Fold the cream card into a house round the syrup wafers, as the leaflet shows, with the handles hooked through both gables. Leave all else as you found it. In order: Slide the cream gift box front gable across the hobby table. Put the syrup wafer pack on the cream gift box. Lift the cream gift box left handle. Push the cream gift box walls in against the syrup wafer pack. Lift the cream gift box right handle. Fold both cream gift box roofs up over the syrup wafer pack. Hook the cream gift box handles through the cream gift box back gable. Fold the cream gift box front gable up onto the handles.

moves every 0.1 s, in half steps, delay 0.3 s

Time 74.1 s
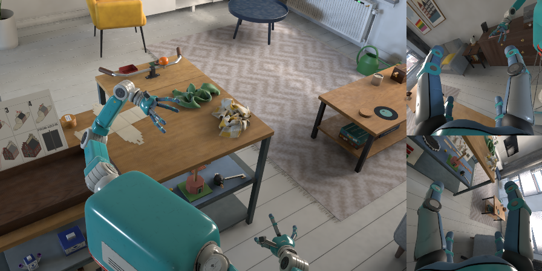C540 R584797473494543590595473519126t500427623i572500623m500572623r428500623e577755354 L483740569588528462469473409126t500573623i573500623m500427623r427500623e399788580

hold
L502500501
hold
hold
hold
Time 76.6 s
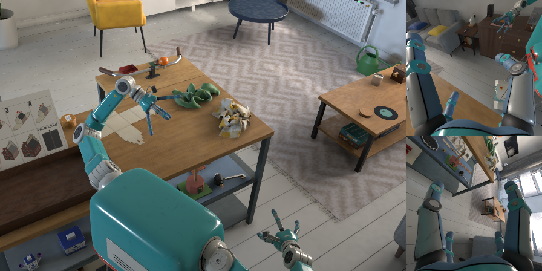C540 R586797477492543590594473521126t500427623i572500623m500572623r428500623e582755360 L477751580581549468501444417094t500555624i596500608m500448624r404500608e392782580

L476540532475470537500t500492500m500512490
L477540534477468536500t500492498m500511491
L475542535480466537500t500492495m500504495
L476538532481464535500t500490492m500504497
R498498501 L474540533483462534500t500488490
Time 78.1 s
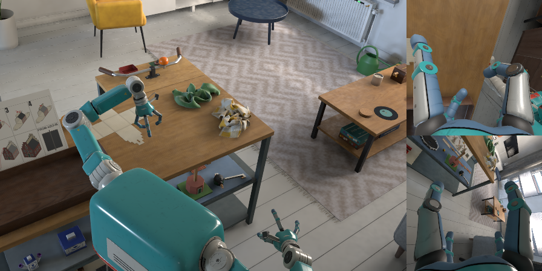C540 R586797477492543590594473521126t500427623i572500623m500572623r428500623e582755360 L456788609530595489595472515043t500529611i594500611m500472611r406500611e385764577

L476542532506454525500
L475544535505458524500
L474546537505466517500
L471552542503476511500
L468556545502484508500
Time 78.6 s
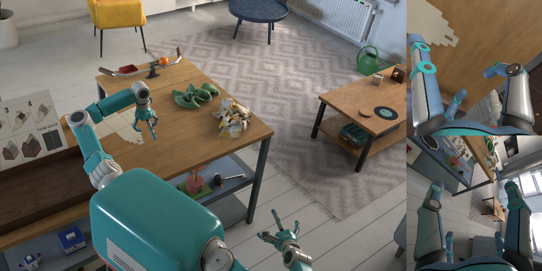C540 R586797477492543590594473521126t500427623i572500623m500572623r428500623e582755360 L450800619507600499583495555043t500529611i595500610m500472611r405500610e389766580

L470556545
L470552540
L478536530
L485522519
L492510509502500501500
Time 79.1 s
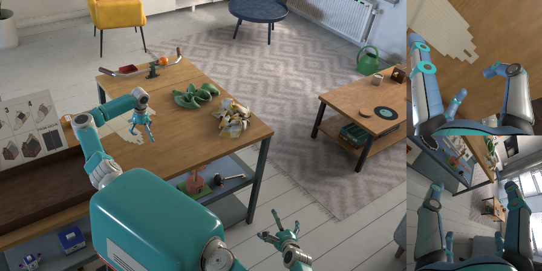C540 R586797477492543590594473521126t500427623i572500623m500572623r428500623e582755360 L441816632499600501573500569043t500529611i595500610m500472611r405500610e391772581

hold
hold
L500496500
L500498500
L502506499
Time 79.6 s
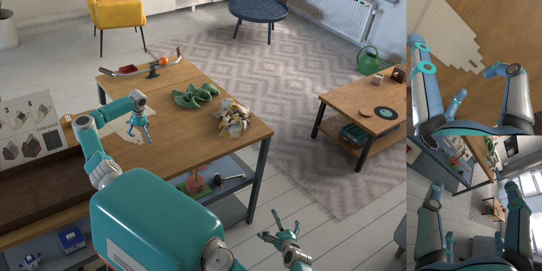C540 R586797477492543590594473521126t500427623i572500623m500572623r428500623e582755360 L439820635499600502573500569043t500529611i595500610m500472611r405500610e391773581

L503518497
L505534496
L507546496
L508546498
L508540498
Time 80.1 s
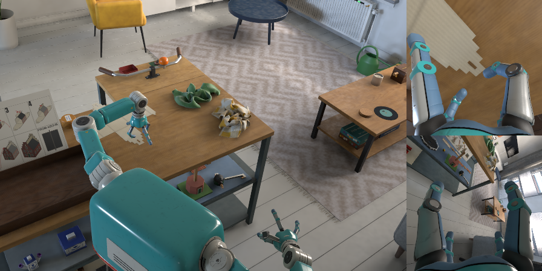C540 R586797477492543590594473521126t500427623i572500623m500572623r428500623e582755360 L440824635499600502573500569043t500529611i595500610m500472611r405500610e391775581

L503530497
L499520498
L500510500
L500506500r499500499
Lr499500499
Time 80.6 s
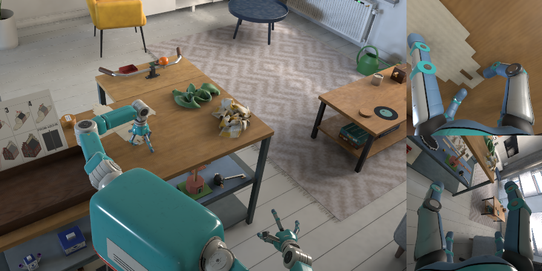C540 R586797477492543590594473521126t500427623i572500623m500572623r428500623e582755360 L441835634498600502573500569043t500529611i595500610m500472611r405500610e392779581

hold
Lr498500498
hold
Lt500495500i501500499m500504500
Lt500494500r499500499
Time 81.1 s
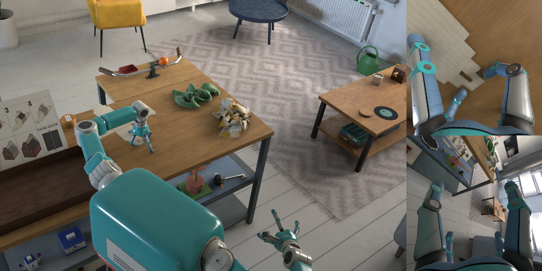C540 R586797477492543590594473521126t500427623i572500623m500572623r428500623e582755360 L441835634499600502573500569043t500528611i595500610m500472611r405500609e392780581

Lm500504500
Lt500497501i502500498m500504501
Lt500497501m500504501
Lm500504501
Lt500497500m500504500
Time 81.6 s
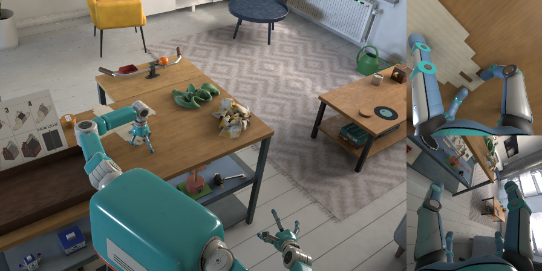C540 R586797477492543590594473521126t500427623i572500623m500572623r428500623e582755360 L441835634499600502573499569034t500523611i594500610m500475610r404500609e392780581

Lt500497500m500504500
Lt500501500m500501500
Lt500498498i501500499m500505497r501500500
Li499500500r502500501
Li499500501m500505498r503500502
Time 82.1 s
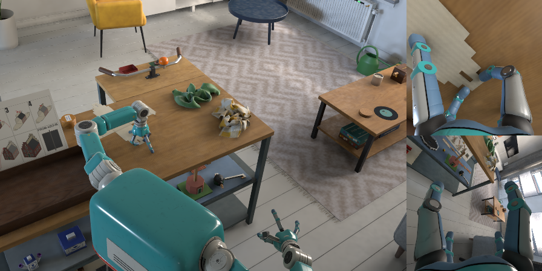C540 R586797477492543590594473521126t500427623i572500623m500572623r428500623e582755360 L441835634499600502573499569027t500520611i594500611m500479611r405500609e392780581

Li499500501
Lr503500503
hold
hold
L501502496
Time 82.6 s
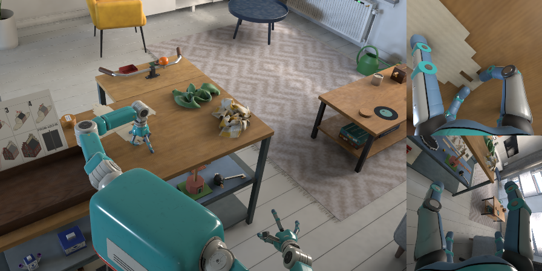C540 R586797477492543590594473521126t500427623i572500623m500572623r428500623e582755360 L441835634499600502573499569027t500520610i593500611m500480610r406500610e392780581

L503498491501504502500
L508496479500510500500
L516494468500514500500t500496498i498500501m500506497
L521494460501520502500i497500502m500507497r503500502
L528496454501524502500
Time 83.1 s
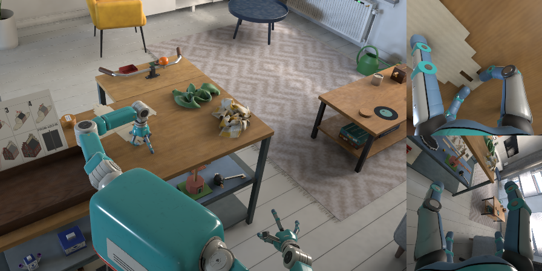C540 R586797477492543590594473521126t500427623i572500623m500572623r428500623e582755360 L442835632500600501575499566027t500520610i593500612m500480610r407500611e391779581

L531498451500524500500t500494497i495500504m500509495r503500502
L533498448500524500500i494500504m500510495r505500504
L534498446500524500500
L536498445500524500500t500492496m500512493r506500504
L536500445500524500500t500491495i494500504m500513492r503500502
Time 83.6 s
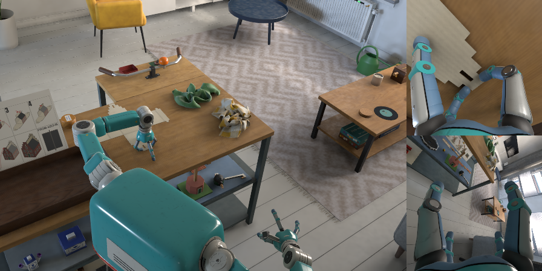C540 R586797477492543590594473521126t500427623i572500623m500572623r428500623e582755360 L450834620499600502587500549027t500520611i589500614m500480611r410500614e390779580

L537500443500522500500
L539500442500520500500m500514492r504500503
L539500442500518500500
L537502443500516500500
L537502443500514500500i494500503r501500501
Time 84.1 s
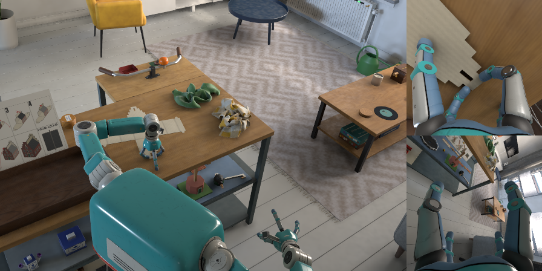C540 R586797477492543590594473521126t500427623i572500623m500572623r428500623e582755360 L460834605500600502596500530026t500520611i587500616m500480611r413500616e392780581

L537502443500514500500
L539502442500514500500
L539500442500512500500
L536498447500512500500
L531498451499512498500
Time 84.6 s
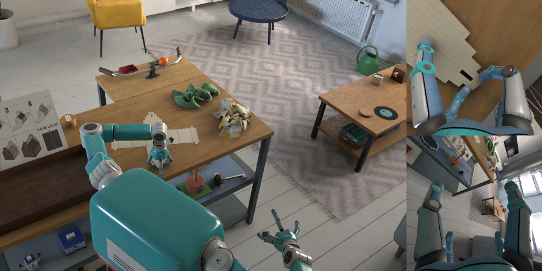C540 R586797477492543590594473521126t500427623i572500623m500572623r428500623e582755360 L470834590500600502599500516026t500520611i586500616m500480611r415500618e399785583

L527498458499510498500
L521498471498506501500
L513498481498504501500
L505498490
hold
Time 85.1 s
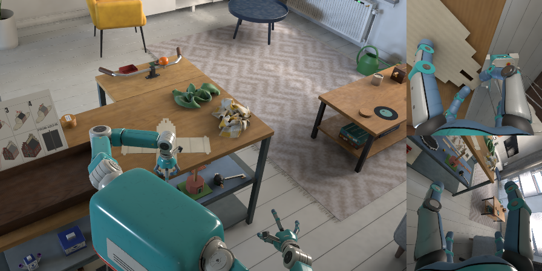C540 R586797477492543590594473521126t500427623i572500623m500572623r428500623e582755360 L478834578500600503600500507026t500520611i586500616m500481611r416500618e407789585

hold
hold
Lt500495497i497500502m500507496
L500496500t500500499i499500500m500501500
Lt500502500i499500500m500498500
L500496500t500503500i499500500m500497500
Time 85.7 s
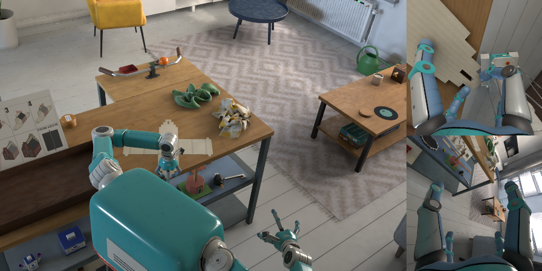C540 R586797477492543590594473521126t500427623i572500623m500572623r428500623e582755360 L479834577500600503600500506026t500520611i586500616m500481611r416500618e408789585

L500488500t500505500i502500499m500494500r498500499
L500474500t500508500i505500498m500491500r495500496
L500454500t500506500i505500497r492500494
L498438499i507500495r491500493e503460510
L498430499r493500494e505442511
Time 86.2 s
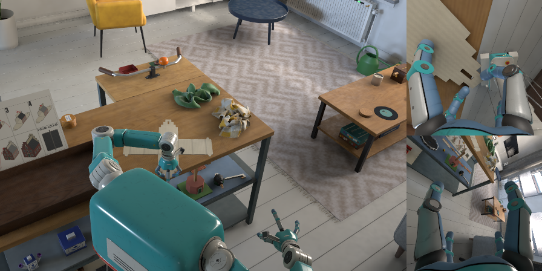C540 R586797477492543590594473521126t500427623i572500623m500572623r428500623e582755360 L479833577500600502600500506032t500523611i585500616m500478612r416500618e408789585

L499430498i506500495r495500496
L500446500i503500497
L500464500i502500498e505472503
L500482500
hold
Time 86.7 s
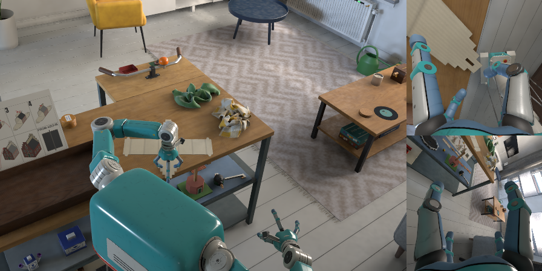C540 R586797477492543590594473521126t500427623i572500623m500572623r428500623e582755360 L479818577500600502600500506045t500529611i594500611m500471612r406500610e409778587

hold
hold
hold
Lt500505504i497500502m500495504r503500502
Lt500516511i490500508m500482511r510500508
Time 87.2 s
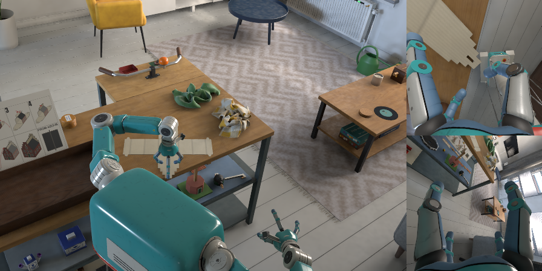C540 R586797477492543590594473521126t500427623i572500623m500572623r428500623e582755360 L479813577500600502600500506046t500529611i596500609m500470612r404500609e410774588

Lt500531512i482500511m500467512r518500511
Lt500532507i481500511m500464506r519500511
Lt500525501i486500508m500475501r514500507
Lt500515499m500487499
Lt500507499i496500502
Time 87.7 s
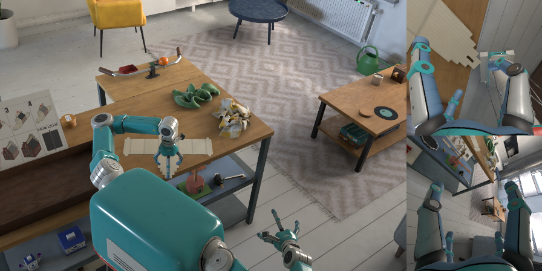C540 R586797477492543590594473521126t500427623i572500623m500572623r428500623e582755360 L479813577500600502600500506093t500553624i583500618m500446624r417500618e410774588

hold
L496496501
L484490509504494501500
L466484519509488503500
L441474534514480506500
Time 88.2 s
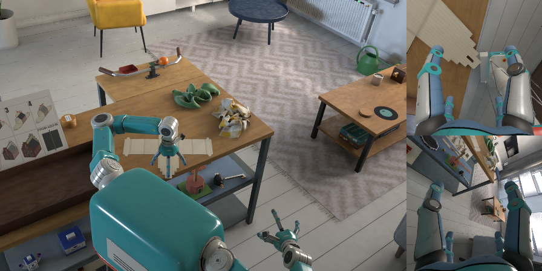C540 R586797477492543590594473521126t500427623i572500623m500572623r428500623e582755360 L479813577500600502600500506126t500573623i573500623m500427623r426500623e410774588

L419464549519472509500
L405460558524468510500
L400462563527466507500
L398464564529466506500
L396468563529468506500
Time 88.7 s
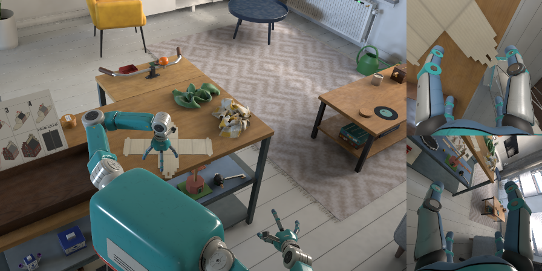C540 R586797477492543590594473521126t500427623i572500623m500572623r428500623e582755360 L467808584495599512598503520126t500573623i572500623m500427624r427500623e399768585

L396474565530468503500
L394478565532468501500
L392484566531468499500
L394490563531470499500
L394492565533470498500
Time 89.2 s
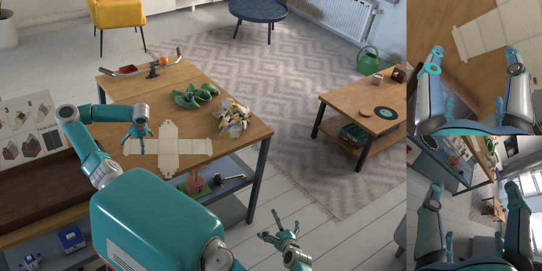C540 R586797477492543590594473521126t500427623i572500623m500572623r428500623e582755360 L436799604481591537585496553126t500573623i572500623m500427624r427500623e374747565

L394494565534472496500e486456448
L394498565534474494500e490470459
L394500565536474493500e493480471
L394504563535476492500
L394504565537478491500
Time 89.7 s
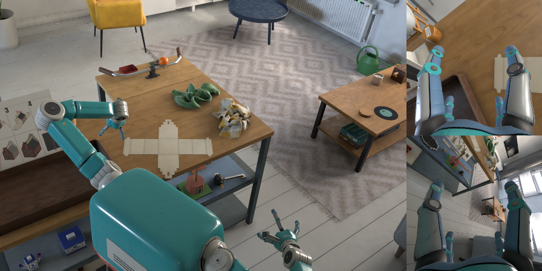C540 R586797477492543590594473521126t500427623i572500623m500572623r428500623e582755360 L409796621471579554568477569126t500573623i572500623m500427624r427500623e369734551

L396506565533480492500
L396512565527484492500
L394516565519490494500
L396518565511494497500
L401520561
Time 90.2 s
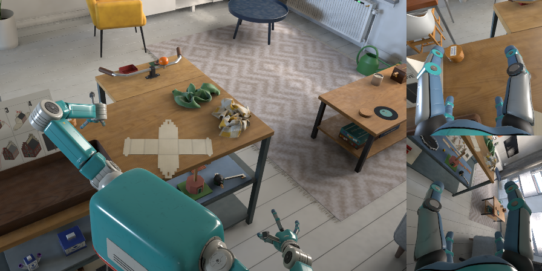C540 R586797477492543590594473521126t500427623i572500623m500572623r428500623e582755360 L380797640462560570550449570126t500573623i572500623m500427624r427500623e368731547

L408520557
L431516542
L456508526
L479502513
L493498504
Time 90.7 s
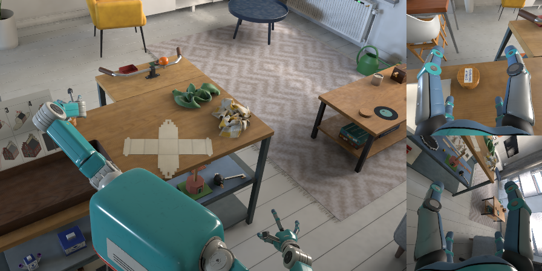C540 R586797477492543590594473521126t500427623i572500623m500572623r428500623e582755360 L352802657460555574544441567126t500573623i572500623m500427624r427500623e368740554

hold
hold
L499506504
L497518509
L493532517
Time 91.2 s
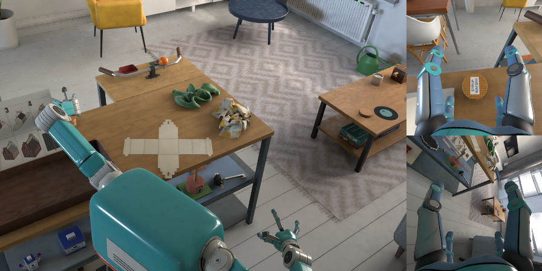C540 R586797477492543590594473521126t500427623i572500623m500572623r428500623e582755360 L346804661460554574544440567126t500573623i572500623m500427624r427500623e369743557

L490538522
L492540521
L491540519
L491536517
L491532517
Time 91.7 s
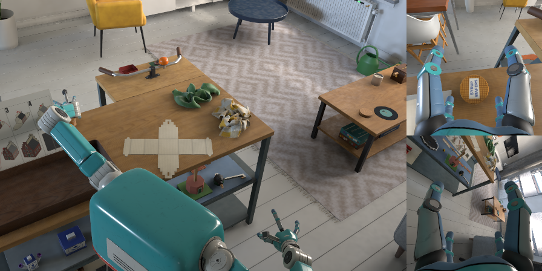C540 R586797477492543590594473521126t500427623i572500623m500572623r428500623e582755360 L344811665460554574544440567126t500573623i572500623m500427624r427500623e370751562

L493522512
L496512507
L499504502
hold
Lr501500501
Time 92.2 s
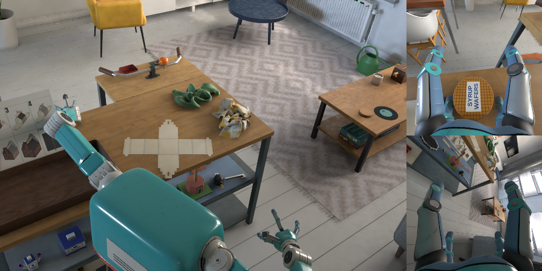C540 R586797477492543590594473521126t500427623i572500623m500572623r428500623e582755360 L342820669460554574544441567126t500573623i572500623m500427624r427500623e372759566

hold
Lt500496500i496500500m500504500r505500500
Lt500488500i488500500m500512500r512500500
hold
Lt500490499i490500499m500509499r510500499
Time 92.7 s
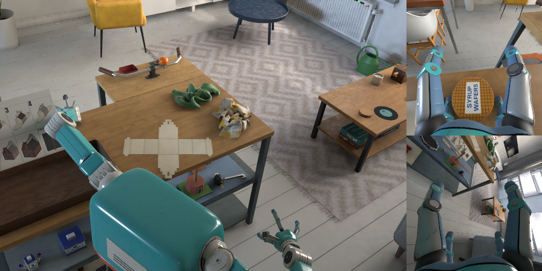C540 R586797477492543590594473521126t500427623i572500623m500572623r428500623e582755360 L342820669461554574544440567126t500573623i572500623m500427624r428500623e372759566

Lt500493499i491500499m500509499r509500499
Lt500495500i496500500m500504500r504500500
Lt500496500m500500499r501500500
Lt500504501i495500501m500505501r506500501
Lt500500501i488500500m500513501r514500500
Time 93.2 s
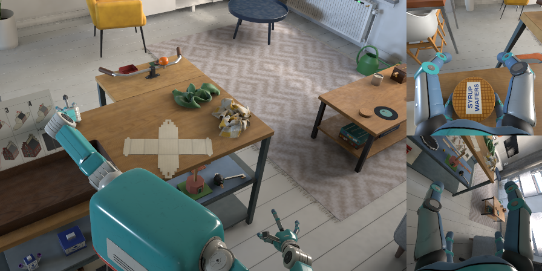C540 R586797477492543590594473521126t500427623i572500623m500572623r428500623e582755360 L342821670460554574544440567103t500558623i557500623m500441623r443500623e372759566

Lt500494502i482500500m500520501r520500500
Li485500499
Lm500518500
Lt500507499i513500500m500503500r499500500
Lt500502498m500503499
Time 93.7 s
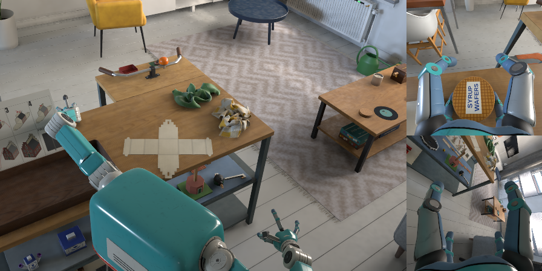C540 R586797477492543590594473521126t500427623i572500623m500572623r428500623e582755360 L342821670460554574544440567098t500555624i545500624m500444623r446500623e372759566

Lt500501498
hold
Lm500505500r503500500
Lr504500500
Lm500506500r505500500
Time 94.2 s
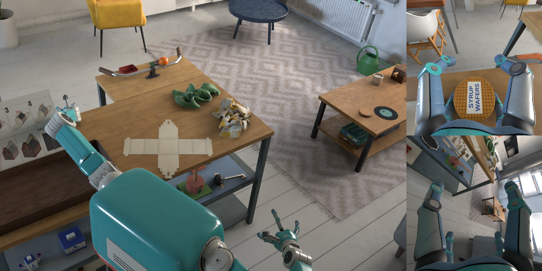C540 R586797477492543590594473521126t500427623i572500623m500572623r428500623e582755360 L342821670460554574544440567095t500553623i552500624m500444623r444500623e372759566

L500494500
L502480499m500507500r506500500
L506460498500502500500r507500500
L521436494500504500500m500507501
L540424486500508500500m500507501r508500500
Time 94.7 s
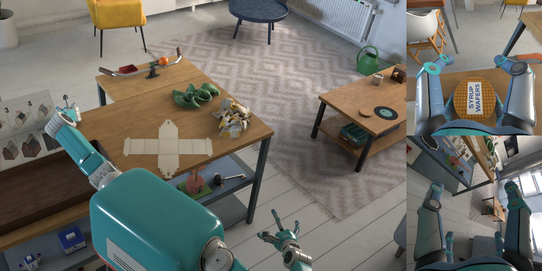C540 R586797477492543590594473521126t500427623i572500623m500572623r428500623e582755360 L342820670460554574544440567095t500553623i553500623m500445623r444500623e372759566

L566430478498512499500m500508501r508500500
L590446473498516499500r508500500
L606464470498518499500r508500500
L614476468498520499500m500509501r509500501
L615484466499522498500
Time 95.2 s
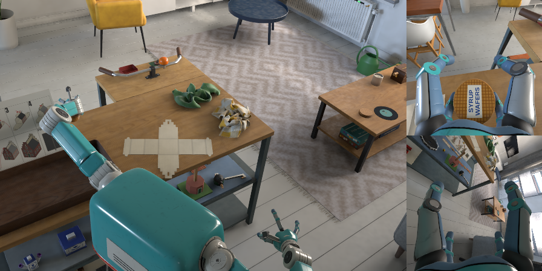C540 R586797477492543590594473521126t500427623i572500623m500572623r428500623e582755360 L351805667465555576548441565095t500553623i553500623m500445623r445500623e370748560

L615490466499522498500
L615492466499520498500m500510500r510500500
L617492467500520500500
L617494467500520500500
L615494466499520498500m500510500r510500500
